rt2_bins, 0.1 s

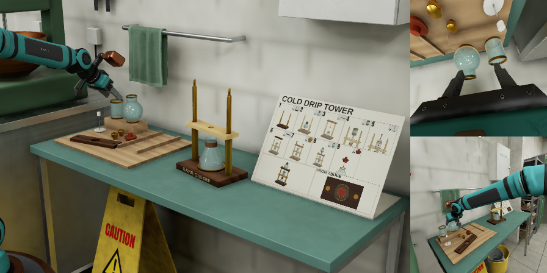R 683 238 948, 68 15 -72, -22 97 -1, 68. Camera -262 -1679 1466, 56 77 -31, 81 -59 0

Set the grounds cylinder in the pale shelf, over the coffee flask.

0 129 137 127 129 121 118 98
